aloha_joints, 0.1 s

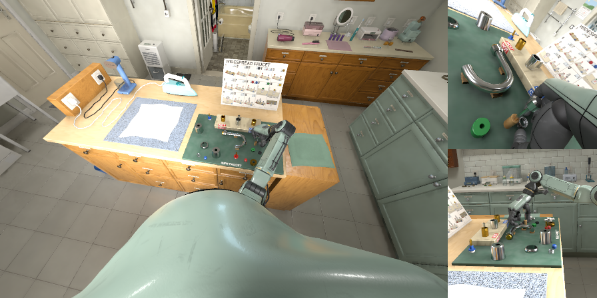R joints 42 28 80 31 -87 -54, 613 -322 9, 0 0 -100, 96 28 0, 16, tips 22 32 128, 23 81 130, 8 52 89, -14 48 79. Torso joints 654. Camera 99 -13 762, 55 -10 -83, -18 -98 0
[0.729, 0.495, 1.389, 0.540, -1.512, -0.942, 0.14, 0.022, 0.032, 0.128, 0.023, 0.081, 0.130, 0.008, 0.052, 0.089, -0.014, 0.048, 0.079, 0.654]

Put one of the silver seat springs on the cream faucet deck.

[0.727, 0.494, 1.402, 0.535, -1.524, -0.935, 0.10, 0.022, 0.036, 0.128, 0.023, 0.077, 0.131, 0.008, 0.052, 0.088, -0.014, 0.048, 0.079, 0.654]
